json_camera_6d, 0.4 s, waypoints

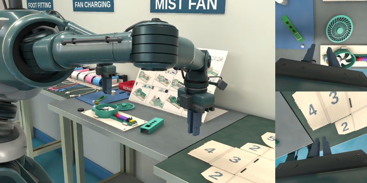R 166 115 892, 0 96 27, 52 23 -82, 10. L -142 -6 1390, 0 96 27, 52 23 -82, 37. Base. Camera 452, 0 -96 -27
{"right": {"position": [0.166, 0.115, 0.892], "rotation": [0.857, -0.144, 0.495, 0.515, 0.232, -0.825], "gripper": 0.010}, "left": {"position": [-0.142, -0.006, 1.390], "rotation": [0.853, -0.145, 0.501, 0.522, 0.228, -0.822], "gripper": 0.037}, "base": [0.000, 0.000, 0.000]}

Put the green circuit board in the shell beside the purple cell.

{"right": {"position": [0.166, 0.115, 0.892], "rotation": [0.857, -0.144, 0.495, 0.515, 0.232, -0.825], "gripper": 0.010}, "left": {"position": [-0.169, -0.013, 1.460], "rotation": [0.555, -0.227, 0.800, 0.832, 0.143, -0.537], "gripper": 0.037}, "base": [0.000, 0.000, 0.000]}
